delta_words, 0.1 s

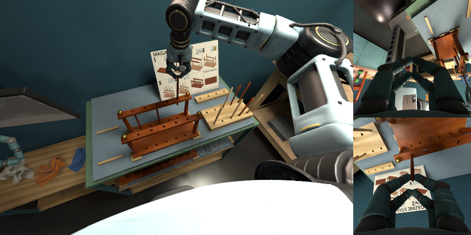R 5 338 440, -4 97 24, -100 -2 -9, 4, tips 19 -9 131, 19 11 131, -19 5 130, -19 -7 130. L -448 369 104, 59 79 -14, 24 0 97, 0, tips 19 8 130, 19 -5 130, -19 -7 131, -19 6 130. Base. Head -16 57. Camera 1472, 0 84 55, 100 0 0

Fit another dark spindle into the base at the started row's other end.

R down 54 tipaway 0 close 4t500506498i500490496m500493497r500508496 L right 0 tipaway 0t500498499i500504499m500504499r500497499 B500500500
